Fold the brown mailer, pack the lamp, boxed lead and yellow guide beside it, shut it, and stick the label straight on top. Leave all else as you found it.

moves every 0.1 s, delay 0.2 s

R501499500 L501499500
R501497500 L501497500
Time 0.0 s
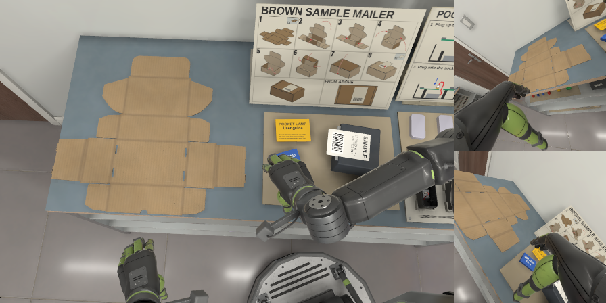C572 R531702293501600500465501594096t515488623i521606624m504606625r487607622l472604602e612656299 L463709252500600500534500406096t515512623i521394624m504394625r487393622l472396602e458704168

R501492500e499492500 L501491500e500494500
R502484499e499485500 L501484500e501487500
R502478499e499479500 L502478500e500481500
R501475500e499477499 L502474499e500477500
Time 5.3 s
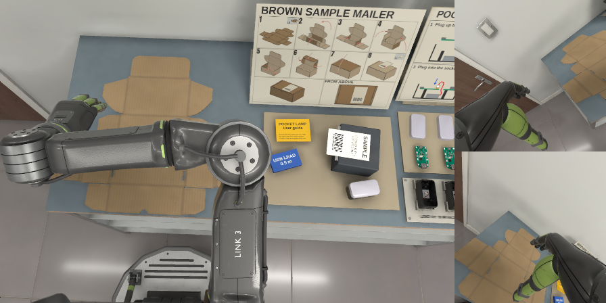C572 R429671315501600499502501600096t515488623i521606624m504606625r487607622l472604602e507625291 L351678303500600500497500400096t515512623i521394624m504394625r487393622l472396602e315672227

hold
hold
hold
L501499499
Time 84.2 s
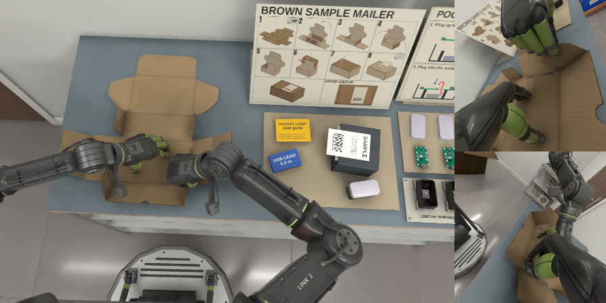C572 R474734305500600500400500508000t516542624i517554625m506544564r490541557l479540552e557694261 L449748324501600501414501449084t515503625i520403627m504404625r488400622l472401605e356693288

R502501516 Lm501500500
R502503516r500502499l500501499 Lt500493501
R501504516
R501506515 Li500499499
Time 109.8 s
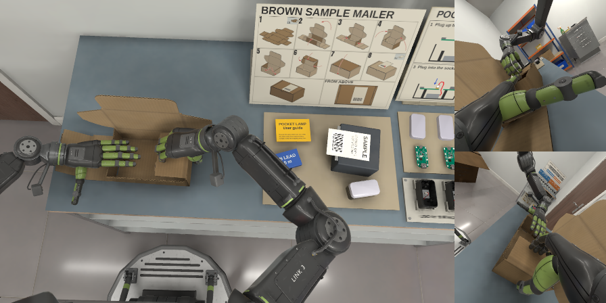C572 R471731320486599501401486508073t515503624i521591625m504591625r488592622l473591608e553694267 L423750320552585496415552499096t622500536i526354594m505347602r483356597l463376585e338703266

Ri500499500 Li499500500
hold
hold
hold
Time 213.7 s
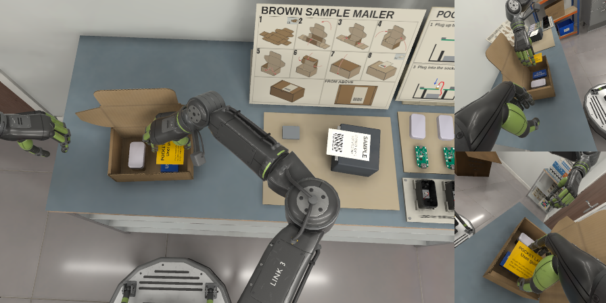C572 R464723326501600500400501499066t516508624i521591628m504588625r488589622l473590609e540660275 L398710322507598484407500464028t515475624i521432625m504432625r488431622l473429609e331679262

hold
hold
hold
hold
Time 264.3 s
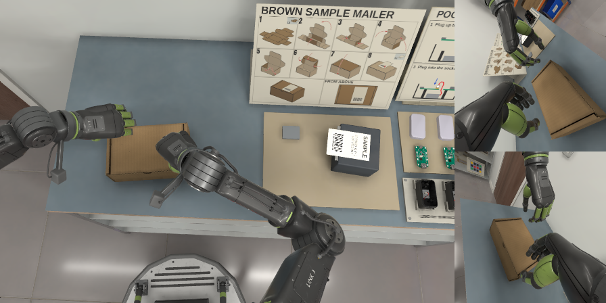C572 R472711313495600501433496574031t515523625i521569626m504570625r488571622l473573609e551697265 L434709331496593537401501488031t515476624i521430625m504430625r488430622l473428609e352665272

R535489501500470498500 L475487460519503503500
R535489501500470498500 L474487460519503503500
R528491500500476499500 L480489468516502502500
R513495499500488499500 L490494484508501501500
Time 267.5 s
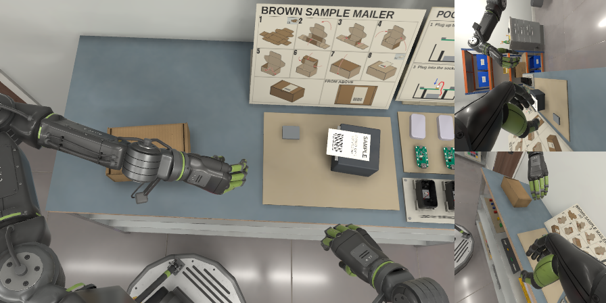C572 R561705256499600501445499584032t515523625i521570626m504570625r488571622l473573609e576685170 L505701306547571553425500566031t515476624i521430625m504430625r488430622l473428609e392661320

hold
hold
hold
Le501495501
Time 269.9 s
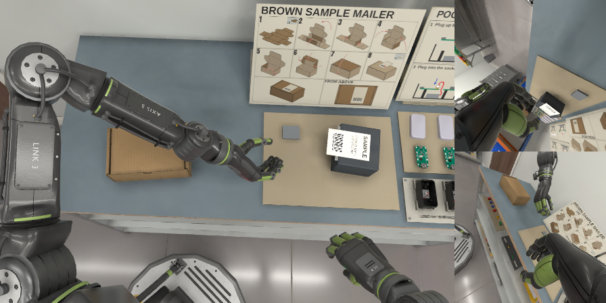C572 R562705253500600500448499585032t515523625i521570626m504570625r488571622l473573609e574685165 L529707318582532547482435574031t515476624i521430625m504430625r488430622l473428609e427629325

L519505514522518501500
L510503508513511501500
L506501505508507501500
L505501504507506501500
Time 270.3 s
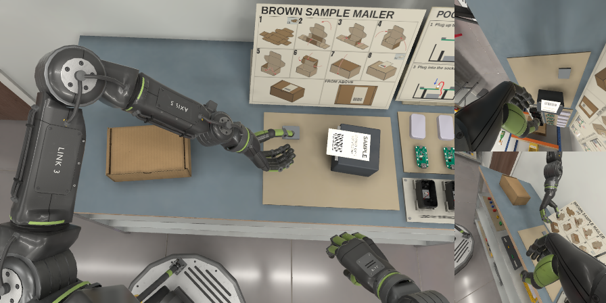C572 R563705253499600500448499585032t515523625i521570626m504570625r488571622l473573609e574685165 L540709325594520528504412548031t515476624i521430625m504430625r488430622l473428609e441626323

L506501504507506500500
L507501505508506500500
L506501505508506501500
L507502506510508501500
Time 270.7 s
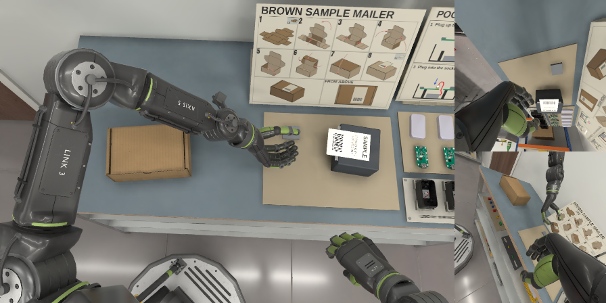C572 R562705253500600500448499585032t515523625i521570626m504570625r488571622l473573609e574685165 L543710327596518521509407537031t515476624i521430625m504430625r488430622l473428609e445626322

L514506510518515501500e515511499
L520512513523520502500e519518499
L523522513519517502500e522530500
L522530510511509501500e521538500
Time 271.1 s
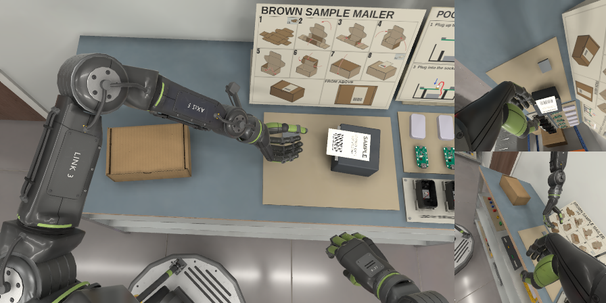C572 R562705253500600500448499585032t515523625i521570626m504570625r488571622l473573609e574685165 L549712330598516507515402514031t515476624i521430625m504430625r488430622l473428609e450628321

L519535505505503500500
L514535501
L506521498
hold
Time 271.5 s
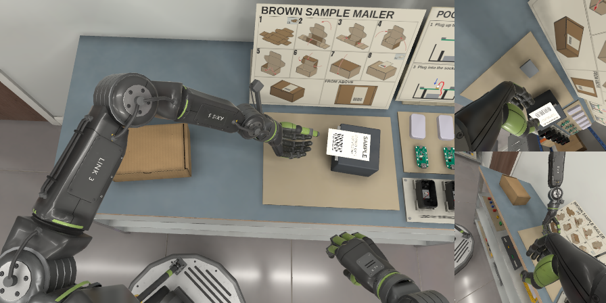C572 R562705253499600500448499585032t515523625i521570626m504570625r488571622l473573609e574685165 L559727333598517496517402497031t515476624i521430625m504430625r488430622l473428609e459642321

hold
hold
L510501500m500501500r500503500l500502500
L520503500t501495500i500502500m500502500
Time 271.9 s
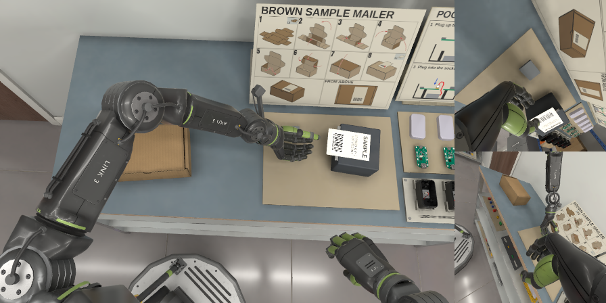C572 R562705253500600501448499585032t515523625i521570626m504570625r488571622l473573609e574685165 L560730333598517496517402497031t515476624i521430625m504430625r488430622l473428609e460648320

L521503499t500498500i500503500m500502500r500502500
L517501499500500500500t501496499
L513500499t500501500i499500500
L509500499i499500500
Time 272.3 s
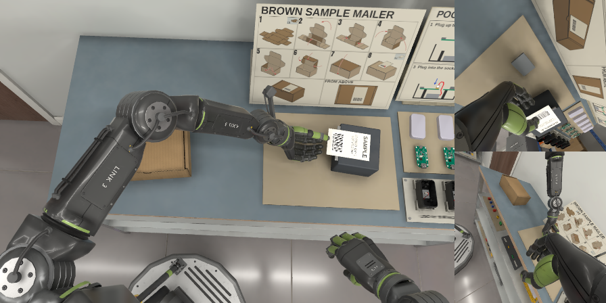C572 R563705253499600500448499585032t515523625i521570626m504570625r488571622l473573609e574685165 L568732333598517496517402497026t515473624i521432625m504432625r488432622l473430609e466652318

hold
L500499500
Li501500500
hold
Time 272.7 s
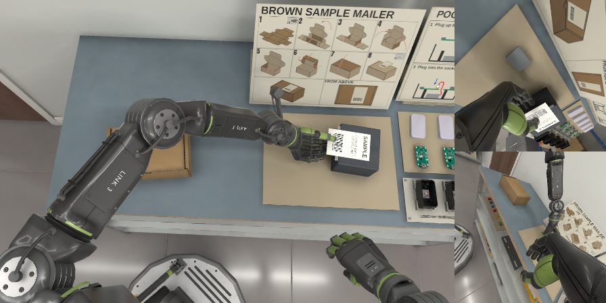C572 R562705253499600501448499585032t515523625i521570626m504570625r488571622l473573609e574685165 L571732332598517496517402497026t515474624i520433625m504432625r488432622l473430609e469655315

Lt500496501i500505500m500505500r500505500l500505500
hold
Lt500496500i500505500m500505500r500505500l500505500
Lt500494500i500505500m500505500r500505500l500506500
Li500505500m500505500r500505500l500506500
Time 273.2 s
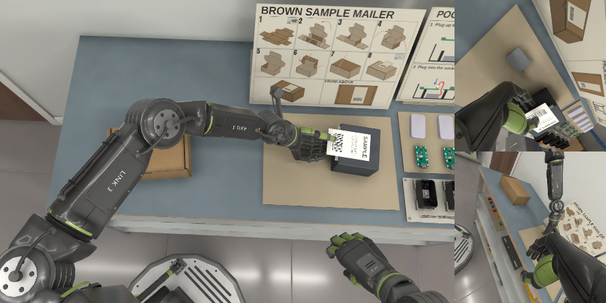C572 R562705253499600500448499585032t515523625i521570626m504570625r488571622l473573609e574685165 L571732333598517496517402497020t515471625i521436625m504436625r488436622l473433610e469655315

Lt500495500i500505500m500506500r500505500l500506500
Lt500495500i500505500m500506500r500505500l500506500
Lt500495500i500505500m500506500r500505500l500506500
Lt500495500i500506500m500506500r500505500l500505500
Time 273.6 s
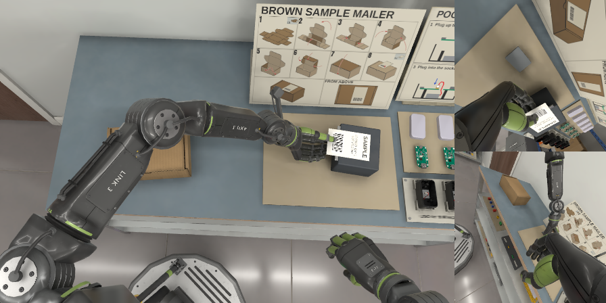C572 R562705253499600500448499585032t515523625i521570626m504570625r488571622l473573609e574685165 L571732333598517496517402497008t515465625i521442626m504442626r488442622l473440610e469655315

Lt500494500r500504500
Lt500495498i500503499m500502499r500507500l500505499
Lt501490496i500504498m500503498r500505500
Lt501488495i499506497m500503497l500503500
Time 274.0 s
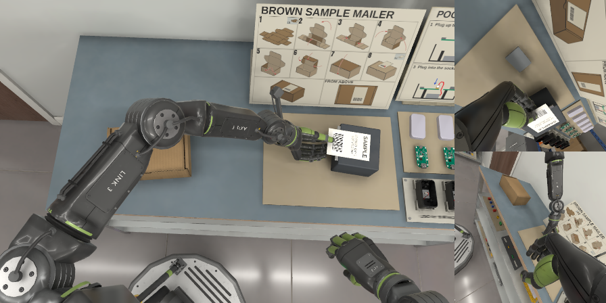C572 R562705253499600500448499585032t515523625i521570626m504570625r488571622l473573609e574685165 L571732333598517496517402497000t515461625i521448626m504448626r488448622l473447610e469655315

hold
Lm501504498
Lm501505498
hold
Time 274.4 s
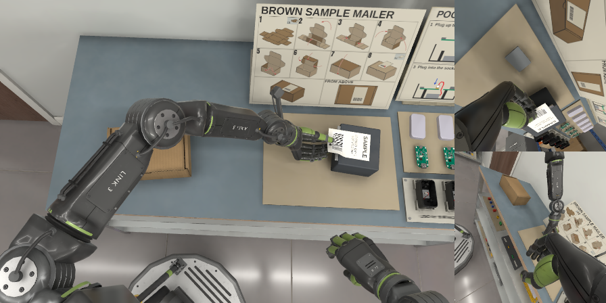C572 R563705253499600500448499585032t515523625i521570626m504570625r488571622l473573609e574685165 L571732333598517496517402497000t515459624i521448625m503448625r488453622l473451609e469655315

hold
L497499499
hold
hold
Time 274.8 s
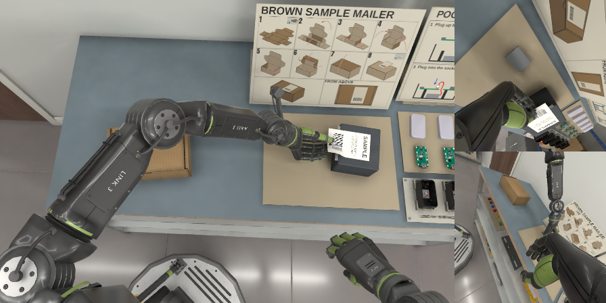C572 R562705253499600500448499585032t515523625i521570626m504570625r488571622l473573609e574685165 L571732333598517496517402497000t515459624i520448625m504448625r488453622l473451609e469655315

hold
Le497505501
Le493510503
L497499500
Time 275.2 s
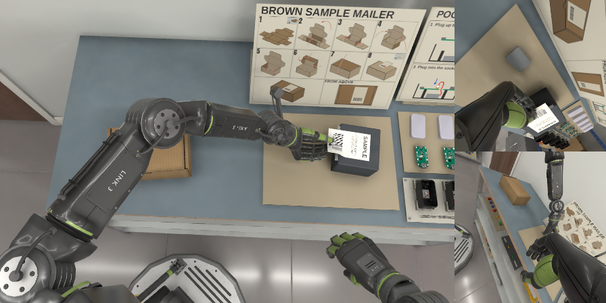C572 R563705253499600500448499585032t515523625i521570626m504570625r488571622l473573609e574685165 L571732333598517496517402497000t515459624i520448625m504448625r488453622l473451609e469655315

Le494512503
L497499500e492514503
Le492514502
Le493515502
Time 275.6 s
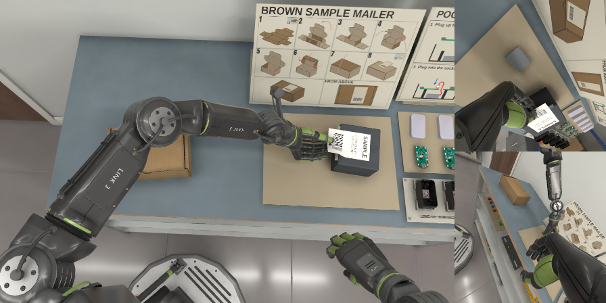C572 R563705253499600500448499585032t515523625i521570626m504570625r488571622l473573609e574685165 L571732332598517496517402497000t515459624i520448625m504448625r488453622l473451609e467658317

Le493518502
Le491518501
L496499500e491518500
L493495501e490509502
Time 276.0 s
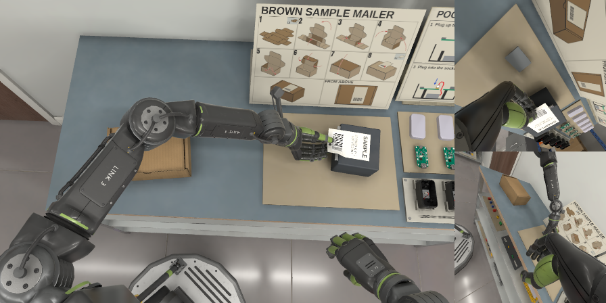C572 R563705253499600500448499585032t515523625i521570626m504570625r488571622l473573609e574685165 L572732332598517496517402497000t515459624i520448625m504448625r488453622l473451609e463664318

L488489501e487497506
L483480501
L484470499
L484470493500497501500
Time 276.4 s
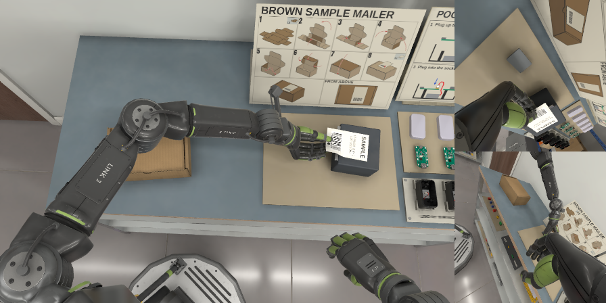C572 R563705253499600500448499585032t515523625i521570626m504570625r488571622l473573609e574684165 L569730333598517496517402497000t515459624i520448625m504448625r488453622l473451609e458667319

L483475486499492502500e491468507
R499501513500498500500 L483483480499487503500e489482505
R499505531500495500500 L483488476499484503500
R498507543500492500500 L482491476498482503500
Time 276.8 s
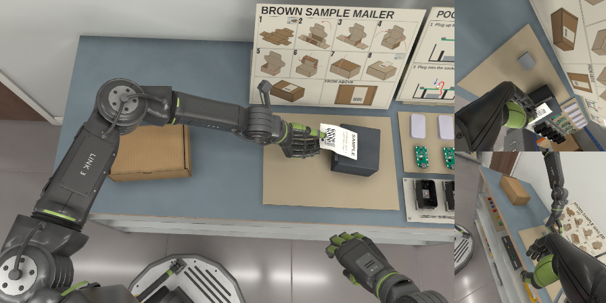C572 R562705253500600500448499585032t515523625i521570626m504570625r488571622l473573609e574684165 L562719330598519502519402498000t515459624i520448625m504448625r488453622l473451609e452654324

R499505546500492499500 L484488476498481502500
R498507545500492499500 L482492474498481503500
R498507545500492499500 L482492473498482503500
R498506545501492499500 L481493474499482503500e514499495
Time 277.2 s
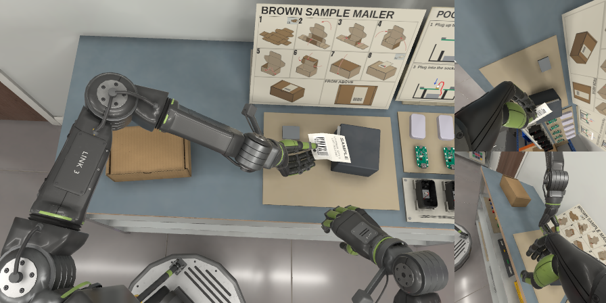C572 R562708270499600500439500579032t515523625i521570626m504570625r488571622l473573609e573686183 L554715321593524527523403505000t515459624i520448625m504448625r488453622l473451609e449652325

R499506545501493499500 L480495475499481503500e517497494
R499505532501495499500 L479495476498481503500
R499502513 L478497477498481504500
L479497476499482504500
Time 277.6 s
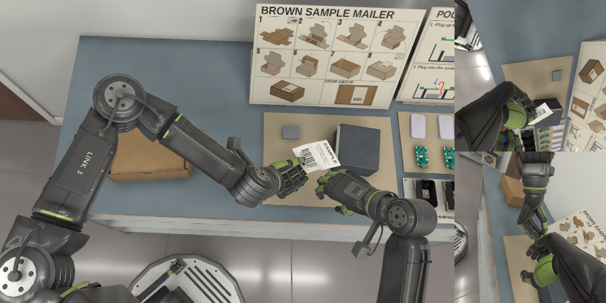C572 R562711291500600499430500572032t515523625i521570626m504570625r488571622l473573609e568681205 L545712311581528551525404514000t515459624i520448625m504448625r488453622l473451609e454652323

R499499498501500500500 L480497475499482504500
L479497476498481504500
L479498478498481503500
L484499485499486502500
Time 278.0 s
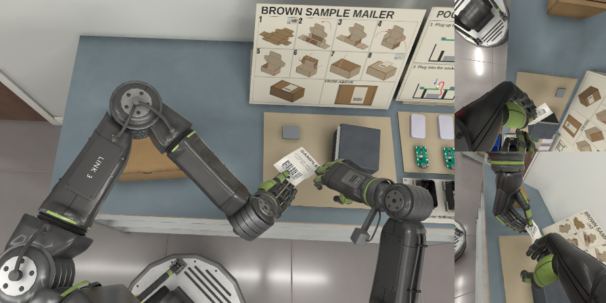C572 R562712294500600500429500570032t515523625i521570626m504570625r488571622l473573609e567680208 L535711302563534570525406523000t515459624i520448625m504448625r488453622l473451609e462653320

L493499493
hold
L499499500
hold
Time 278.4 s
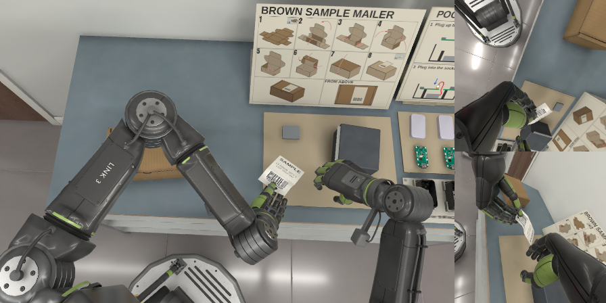C572 R562712294500600500429500570032t515523625i521570626m504570625r488571622l473573609e567680208 L528711296547537581523407529000t515459624i520448625m504448625r488453622l473451609e467655316

B500500503
B500499511
B501499524
B501498536
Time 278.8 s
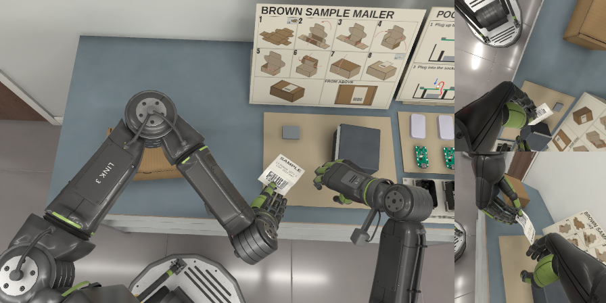C572 R562712294500600500428500570032t515523625i521570626m504570625r488571622l473573609e567680209 L528711296546537581523407529000t515459624i520448625m504448625r488453622l473451609e467654317

B501497546
B501497555
R499498499 B501497563
B502497569
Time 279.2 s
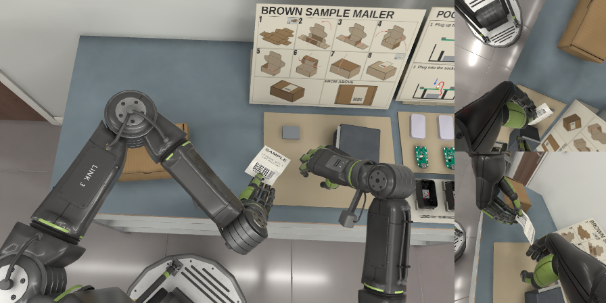C572 R553712304500600500422500562032t515523625i521570626m504570625r488571622l473573609e566680219 L519711303538537585520407531000t515459624i520448625m504448625r488453622l473451609e456654317

B502496573
B502496576
Lt500490497i500507498 B502496576
B502496573
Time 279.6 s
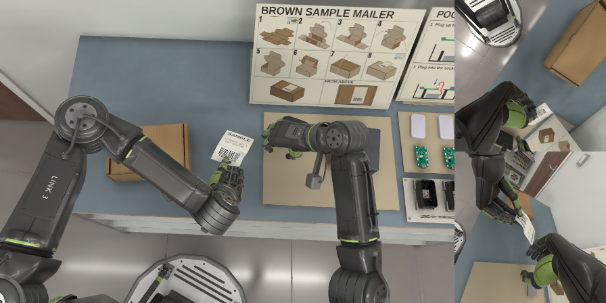C572 R531712321500600500410500544032t515523625i521570626m504570625r488571622l473573609e562680241 L498711313519537591513407535000t515459624i520448625m504448625r488453622l473451609e434654313

B501497570
B501497564
B501497556
B501497548
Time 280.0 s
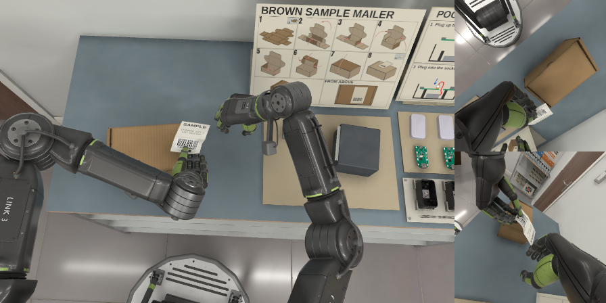C572 R504712335500600500403500523032t515523625i521570626m504570625r488571622l473573609e552680263 L474711319498537593505407537000t515459624i521448626m504448625r488453622l473451609e411654305

B501498538
B501499526
B501499514
hold
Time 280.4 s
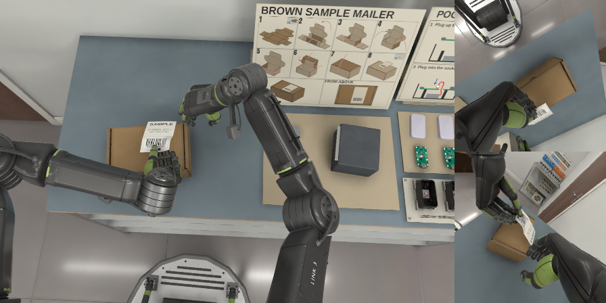C572 R485712340500600500400500508032t515523625i521570626m504570625r488571622l473573609e543680277 L458711319484537592499407537000t515459625i521448626m504448625r488453622l473451609e398654296

hold
hold
hold
hold
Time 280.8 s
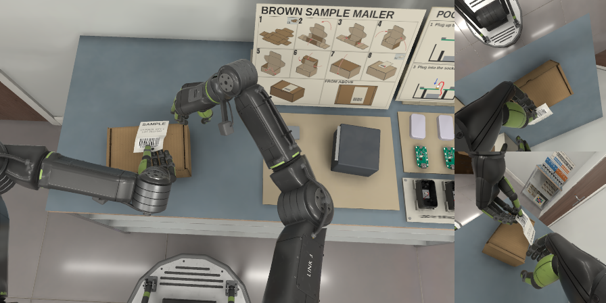C572 R482712340500600500400500505032t515523625i521570626m504570625r488571622l473573609e542680279 L455711319482537591498407537000t515459625i521448626m504448625r488453622l473451609e396654295

L500509498500499500500
L500518497
L500514497500499500500
hold
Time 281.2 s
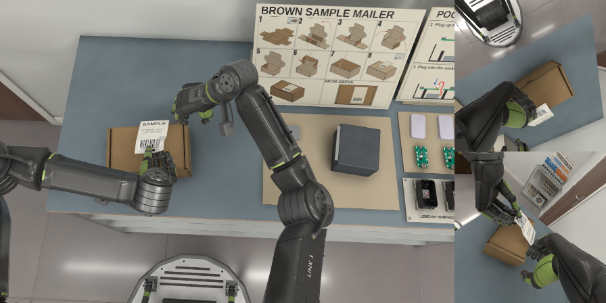C572 R482712340500600500400500506032t515523625i521570626m504570625r488571622l473573609e542680279 L455714319481537591498407537000t515459625i521448626m504448625r488453622l473451609e396656295

hold
hold
L497503496
L495507494
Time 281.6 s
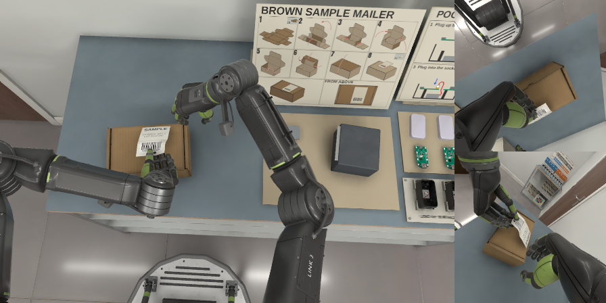C572 R482712340500600500400500506032t515523625i521570626m504570625r488571622l473573609e542680279 L455716319481537591498407537000t515459625i521448626m504448625r488453622l473451609e397658295

L496510495
L498511498
L499512499
L500512499
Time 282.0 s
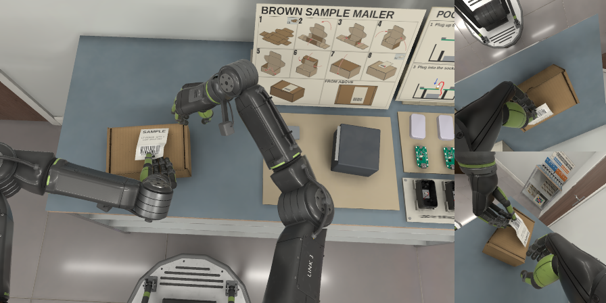C572 R482712340500600500400500506032t515523625i521570626m504570625r488571622l473573609e542680279 L454720317481537591498407537000t515459625i521448626m504448625r488453622l473451609e396660294

L500507499
hold
hold
R478504499500498500500t500496500i500504500m500504500r500504500l500504500
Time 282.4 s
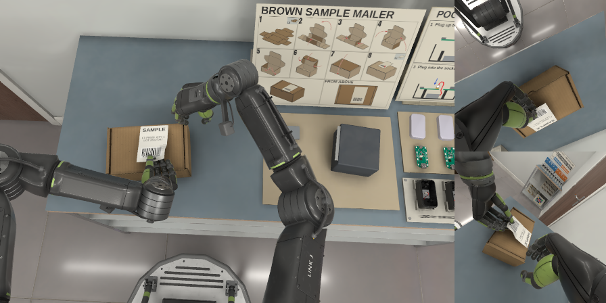C572 R482712340500600500400500506032t515523625i521570626m504570625r488571622l473573609e542680279 L454724317481537591498407537000t515459625i521448626m504448625r488453622l473451609e396663294

R456510500500495500500
R447512500500494499500
R449512500500495499500
R459517499501496500500
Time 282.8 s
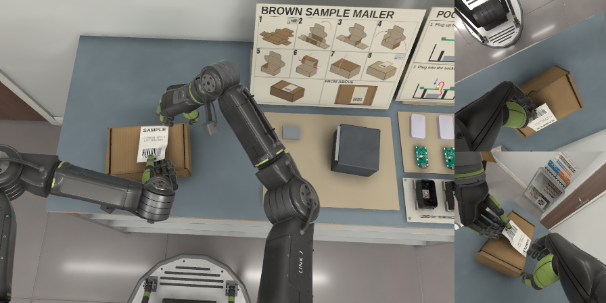C572 R470715341500600500400500501038t515520625i521573626m504573625r488574622l473576609e534680281 L454724317481537591498407537000t515459625i521448626m504448625r488453622l473451609e396663294

R472521498
R486520498
R495515499e492500501
R499513499e498498502 L501499499
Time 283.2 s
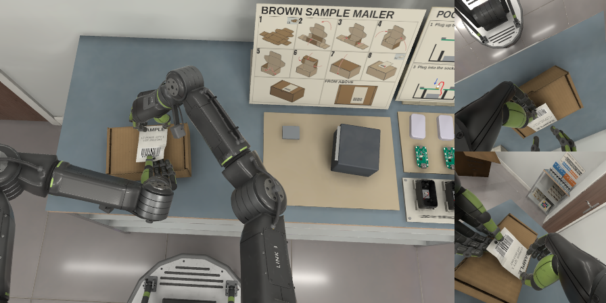C572 R453723341500600500400500496039t515519625i521574626m504574625r488575622l473577609e519680283 L453724317481537591498407537000t515459625i521448626m504448625r488453622l473451609e396663294

R500511499e499499501
R501506498
hold
Ri500501500m500501501
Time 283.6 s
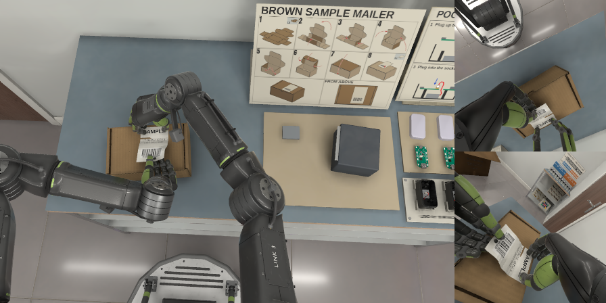C572 R452728341500600500400500496040t515519625i521573625m504573625r488575622l473577609e518680283 L454724317481537591498407537000t515459625i521448626m504448625r488453622l473451609e396663294

Rt500501500
Rm500502501 Lt501492497i500505498m500503499
Lt500497499i500502499m500501499
Rt501502500 Lt500501500i500499500m500499500r500499500l500499500
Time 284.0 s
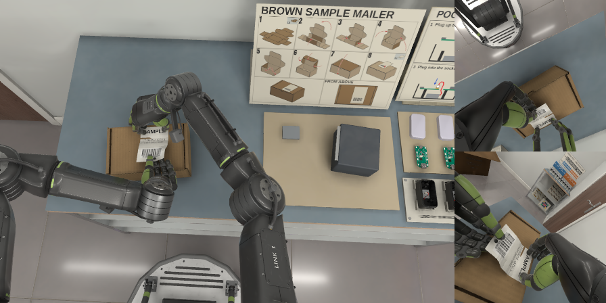C572 R452728341500600501400500496040t515519624i521573625m504573625r488575622l473577609e518680283 L454724317481537591498407537000t515459625i521448626m504448625r488453622l473451609e396663294

Ri500501500 Lt500503500i500497500m500497500r500496500l500496500
Lt500505500i500495500m500495500r500494500l500495500
Ri500502500 Lt500512500i500485501m500487500r500488500l499484500
Rm500503501 Lt500509500i500485500m500487500r500491499
